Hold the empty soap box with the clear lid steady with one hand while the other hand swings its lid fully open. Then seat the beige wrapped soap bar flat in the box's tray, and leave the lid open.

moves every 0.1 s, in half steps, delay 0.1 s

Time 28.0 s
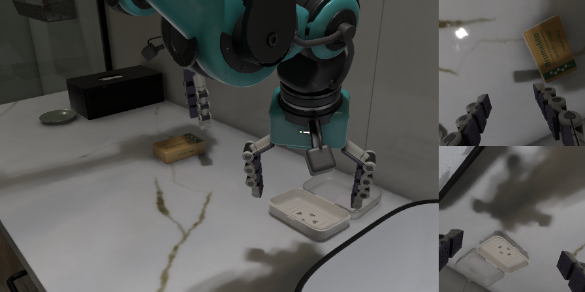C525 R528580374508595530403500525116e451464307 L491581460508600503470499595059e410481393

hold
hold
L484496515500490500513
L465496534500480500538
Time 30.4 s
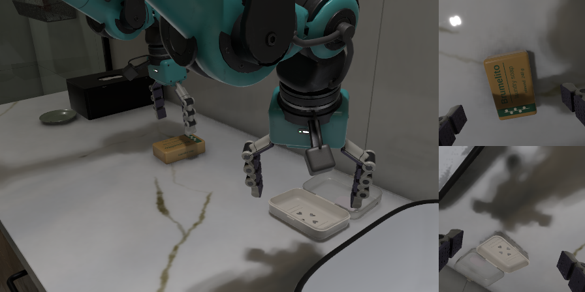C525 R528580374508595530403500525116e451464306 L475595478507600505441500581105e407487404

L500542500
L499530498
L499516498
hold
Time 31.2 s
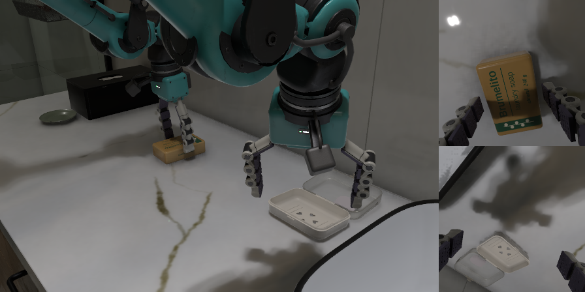C525 R528580374508595530403500525116e451464306 L475602478507600505443500582072e409490406

hold
L499496498500500500487
hold
hold
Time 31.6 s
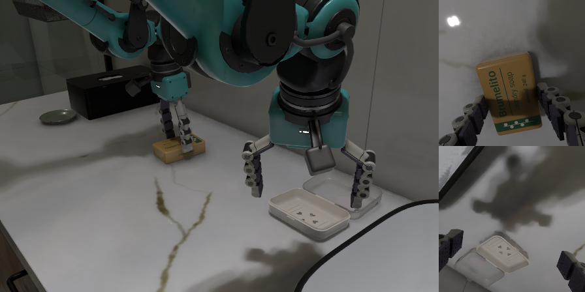C525 R528580374508595530403500525116e451464306 L475602478507600505443500582066e409490406

hold
L499498498500500500493
L499498498500500500504
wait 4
L498474501
L501450497
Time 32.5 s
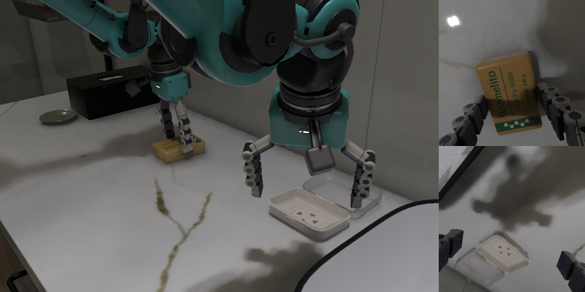C525 R528580374508595530403500525116e451464306 L475602478507600505443500582066e409490406

L507414488500506500500
L520394473500514500500
L543402448500530500500
L565426424500546500500
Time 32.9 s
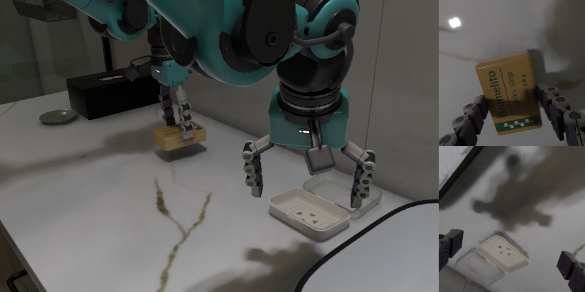C525 R528579374508595530403500525116e451464306 L477589476507600505447500585066e406484401

L581452407500556500500
L587470399499560498500
L588482396499562498500
L589490395499564498500
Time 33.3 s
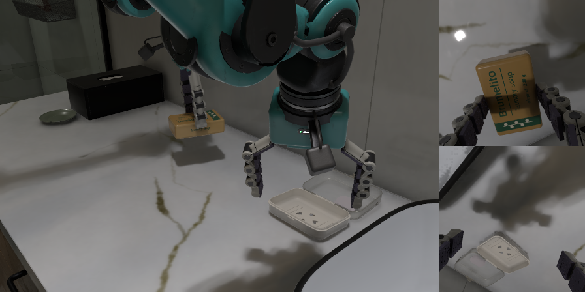C525 R528580374508595530403500525116e451464306 L490582461508600502476500597066e410482394

L589494395499564498500
L589496395500564500500
L589500395500564500500
L589502395500564500500
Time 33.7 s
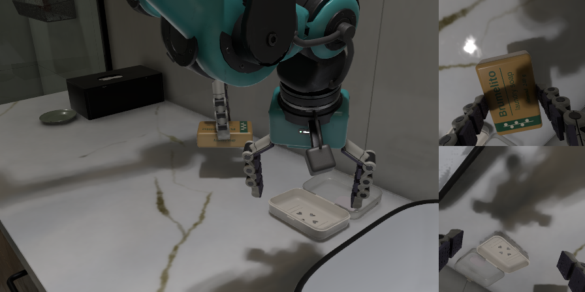C525 R528580374508595530403500525116e451464306 L506581444508600499513500599066e417484388

L589502395499564498500
L588504396499564498500
L588508396499562498500
L587512399499562498500
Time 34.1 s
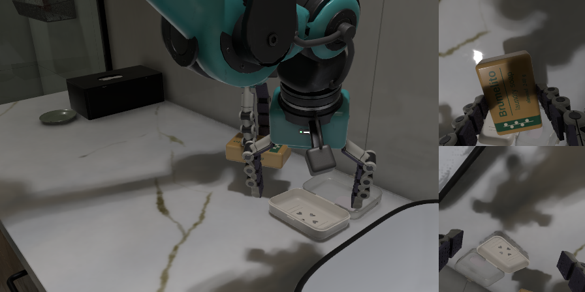C525 R528580374508595530403500525116e451464306 L521583426507600496549500587066e426490383

L583526404499560498500
L574540412499554498500
L549548440499536498500
L524544468
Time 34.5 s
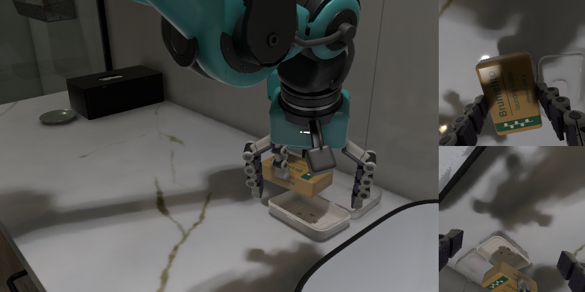C525 R528580374508595530403500525116e451464306 L535588411505600493575500566066e435501379

L505528490
hold
hold
hold
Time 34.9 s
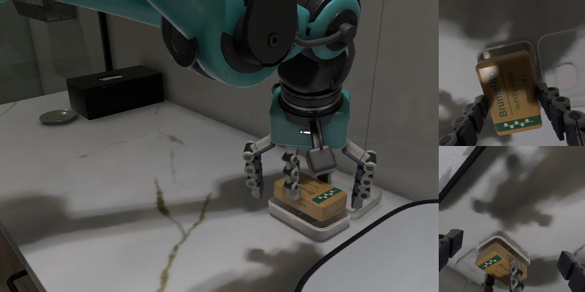C525 R528580374508595530403500525116e451464306 L537593408505600493578500563066e436503379

hold
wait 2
L495496503
hold
hold
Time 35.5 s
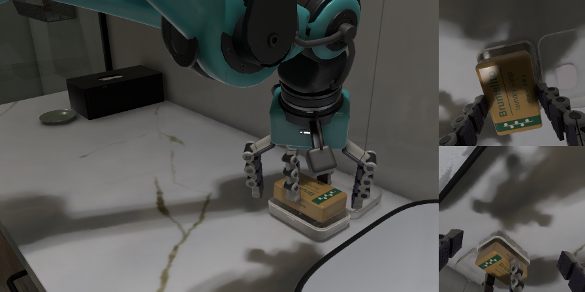C525 R528580374508595530403500525116e451464306 L537594408505600493578500563066e436503379

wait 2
L497500502
L498508504
L498518504
L497522502
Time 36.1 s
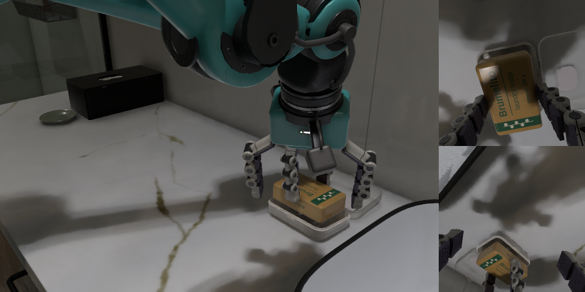C525 R528580374508595530403500525116e451464306 L537595409505600493578500563066e436504379

L496524500
L497522499
L497516499
L498510501
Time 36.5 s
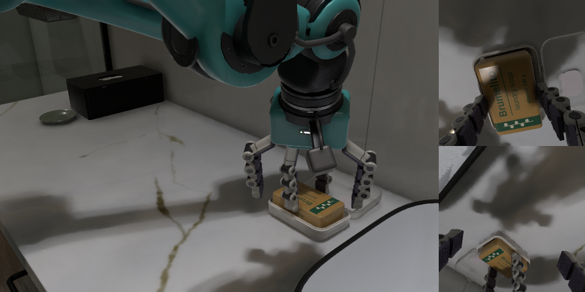C525 R528580374508595530403500525116e451464306 L537600409505600493578500563066e437505380

L497504499
hold
hold
L497498499500502500500
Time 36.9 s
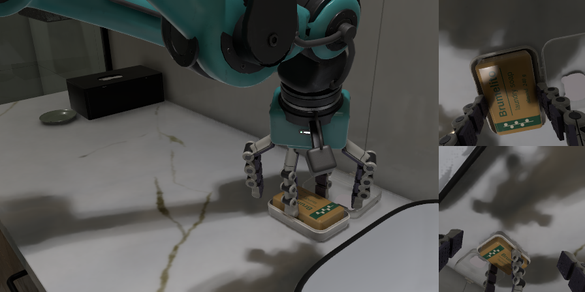C525 R528580374508595530403500525116e451464306 L537601409506600493578500563066e437506380

hold
hold
hold
L498498501500500500516
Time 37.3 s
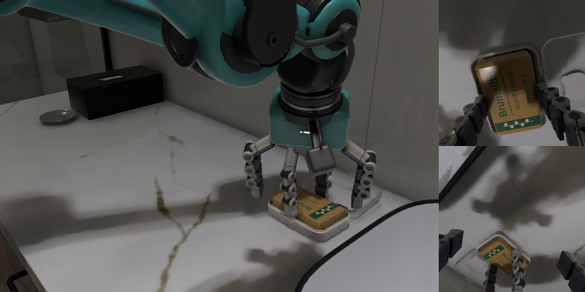C525 R528580374508595530403500525116e451464306 L537601409506600493578500562066e437506380

hold
hold
hold
hold
L497492499
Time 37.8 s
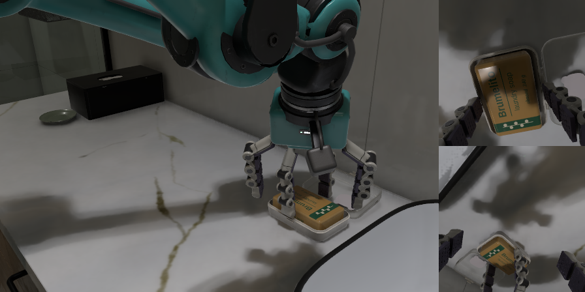C525 R528580374508595530403500525116e451464306 L537601409506600493578500562082e437506380

L497480499500500500504
L497460499
L491434501500500500508
L482408505
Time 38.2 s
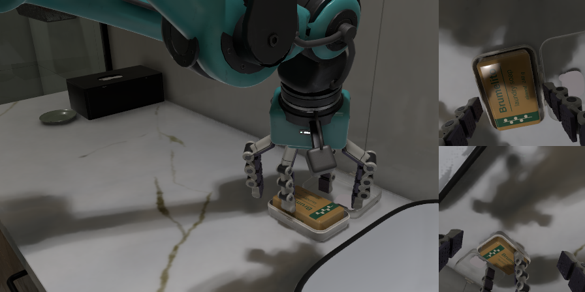C525 R528580374508595530403500525116e451464306 L537596409506600493578500562090e436504379

L460398512
L435402521
L410416527
L396430531
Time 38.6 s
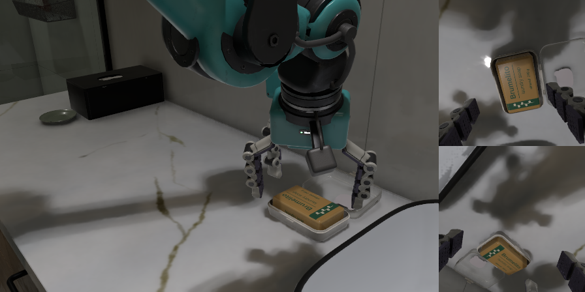C525 R528580374508595530403500525116e451464306 L528580412506600493578500562090e428490379

L400444529
L418458524
L446472516
hold
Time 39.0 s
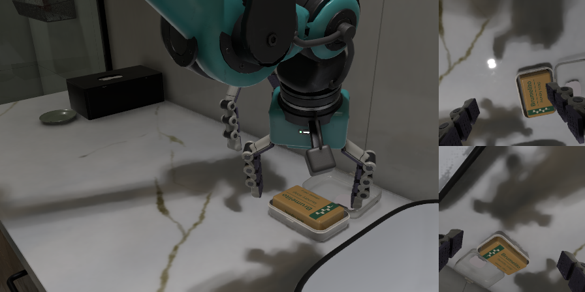C525 R528580374508595530403500525116e451464306 L514573416506600493578499562090e417479378

L488492503
L496496500
hold
hold
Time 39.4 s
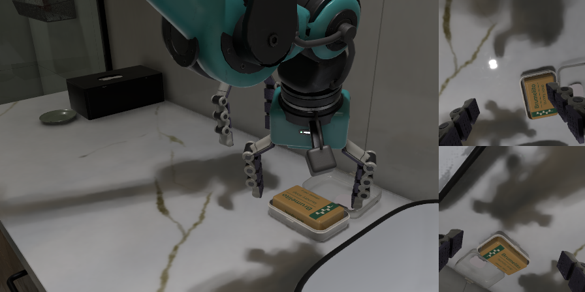C525 R528580374508595530403500525116e451464306 L512572417506600493578500562090e416479378

hold
hold
L499498498
hold
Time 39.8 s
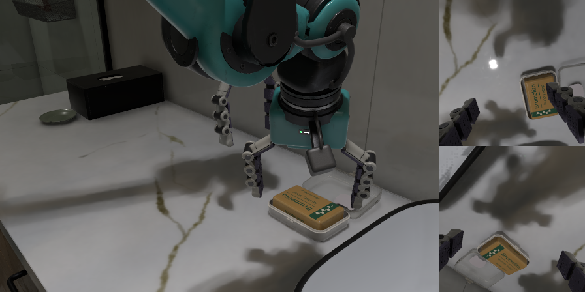C525 R528580374508595530403500525116e451464306 L513572416506600493578500562090e416479378

hold
hold
hold
hold
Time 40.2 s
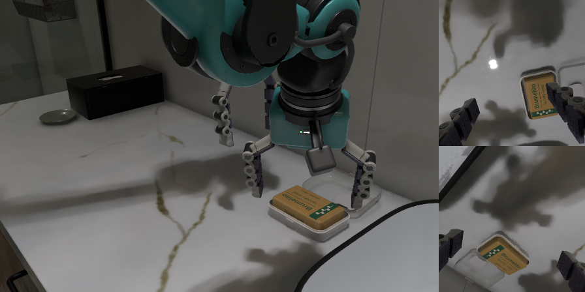C525 R528580374508595530403500525116e451464306 L513573416506600493578500562090e416479378

done
